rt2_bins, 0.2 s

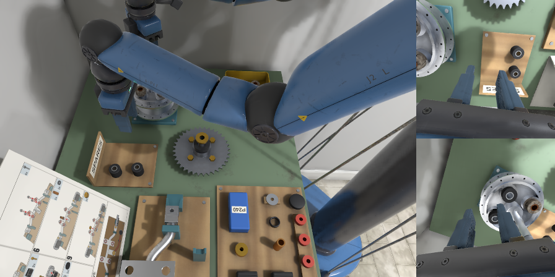R 615 -33 155, 0 0 -100, -82 57 0, 38. L 575 172 128, 0 -1 -100, -22 98 -1, 38. Base. Camera 273 512 676, 16 -54 -83, -94 -33 4

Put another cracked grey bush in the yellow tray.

0 147 152 128 128 128 128 152 114 150 111 129 127 157 153 128 128 128
